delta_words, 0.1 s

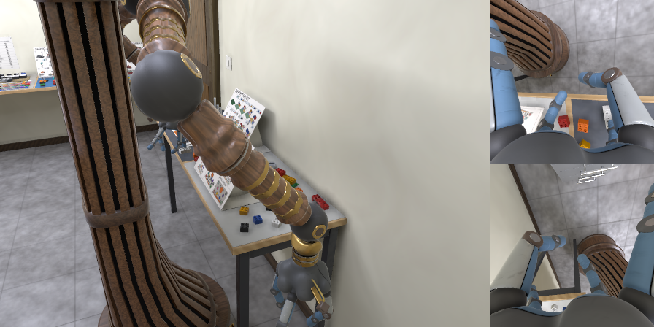R 135 745 637, 0 100 0, -85 0 52, 41, tips 0 -31 179, 146 0 157, 0 30 179, -145 0 159. L -402 792 1724, -16 94 -29, -88 0 48, 40, tips 0 30 179, 144 0 160, 0 -30 179, -140 1 160. Base. Camera 864, 0 45 89, 100 0 0

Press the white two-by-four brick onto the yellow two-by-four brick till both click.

R right 0 open 1t500499500i500500500m501500500r498500499 L right 10 up 8 away 19 tipaway 2 cw 5 tipright 1 close 1t500500500i503500497m500501500r497499499 B500500500
